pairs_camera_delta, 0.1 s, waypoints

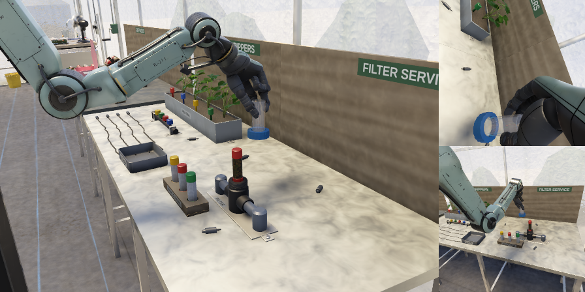R 102 -98 1032, 44 89 11, 45 -32 83, 27, tips 19 32 148, 32 79 150, 7 78 149, -14 51 67. Base. Camera 500, -5 -94 -35

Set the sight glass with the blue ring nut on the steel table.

position x=+7 y=+60 z=+33 rotation rx=+0.1 ry=-0.8 rz=-1.4 grip=-15 thumb thumb_x=+4 thumb_y=+27 thumb_z=-9 index index_x=-3 index_y=-16 index_z=-5 middle middle_x=+0 middle_y=-13 middle_z=-5 ring ring_x=+0 ring_y=-1 ring_z=+1 | base forward=+0 left=+0 turn_left=+0.0
